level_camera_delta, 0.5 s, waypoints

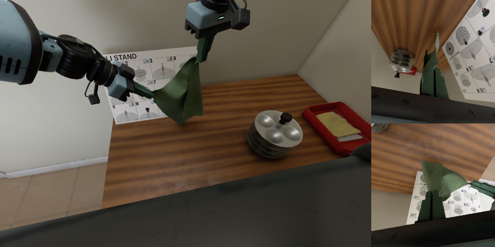R 45 212 389, -13 98 12, -79 -3 -62, 2. L -122 328 364, 65 72 22, -31 -2 95, 2. Base. Camera 567, 0 80 60, 100 0 0

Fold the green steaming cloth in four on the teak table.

R499520499501459499502 L478484493493506520498
